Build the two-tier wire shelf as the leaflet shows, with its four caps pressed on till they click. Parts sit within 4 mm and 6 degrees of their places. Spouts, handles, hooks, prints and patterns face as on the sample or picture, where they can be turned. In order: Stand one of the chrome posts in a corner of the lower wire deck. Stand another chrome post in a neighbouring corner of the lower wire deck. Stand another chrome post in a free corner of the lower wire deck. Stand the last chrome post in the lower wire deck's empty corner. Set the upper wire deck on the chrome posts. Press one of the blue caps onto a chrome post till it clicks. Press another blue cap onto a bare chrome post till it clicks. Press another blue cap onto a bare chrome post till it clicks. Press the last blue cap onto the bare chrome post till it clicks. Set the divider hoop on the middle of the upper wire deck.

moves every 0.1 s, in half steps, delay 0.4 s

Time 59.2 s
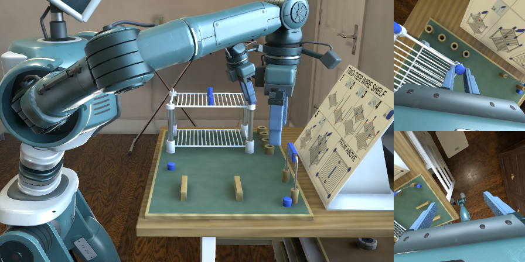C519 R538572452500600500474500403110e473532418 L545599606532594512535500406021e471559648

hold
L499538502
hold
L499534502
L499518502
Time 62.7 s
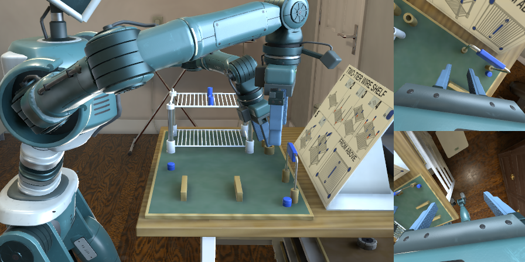C519 R538572452500600500474500403110e473532418 L549613545533594512535500406038e499562609

L516550415
L517550440
L515544467
L512526489
hold
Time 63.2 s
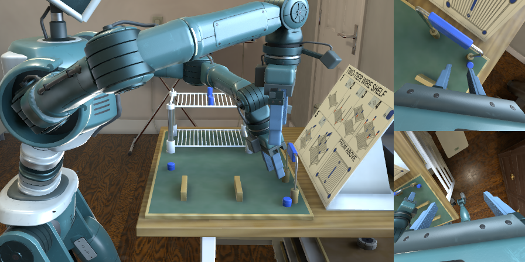C519 R538572452500600500474500403110e473532418 L553624520533594512535500406038e502568583

hold
hold
L502518501
L506536500
L508544500
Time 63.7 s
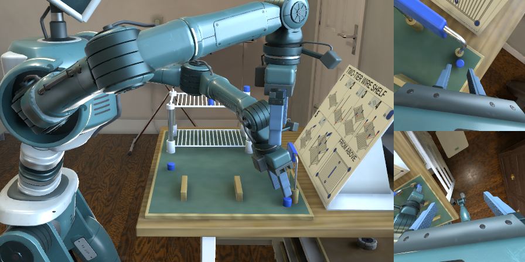C519 R538572452500600500474500403110e473532418 L555632513533594512534500406038e501572572

L510536503
L505522504
hold
L502500501
L502500501500500500462
